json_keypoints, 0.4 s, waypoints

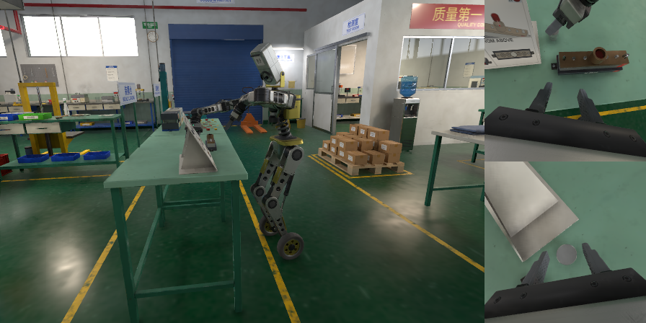R 635 10 71, 29 46 -84, 84 -54 0, 64. L 401 48 154, 51 -26 -82, -45 -89 0, 50. Base. Camera 883 1827 424, -30 -92 -26, -95 31 -2
{"right": {"points": [600.0, -45.0, 171.8, 599.9, 32.8, 71.3, 670.5, -12.3, 71.2]}, "left": {"points": [339.4, 78.8, 252.1, 385.3, 16.9, 153.8, 416.8, 79.0, 154.0]}, "base": [0.0, 0.0, 0.000]}

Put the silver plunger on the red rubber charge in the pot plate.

{"right": {"points": [601.6, -43.6, 144.6, 601.1, 34.5, 44.3, 672.0, -10.3, 44.1]}, "left": {"points": [339.2, 79.5, 252.1, 385.0, 17.5, 153.8, 416.5, 79.6, 154.0]}, "base": [0.0, -0.1, 0.000]}
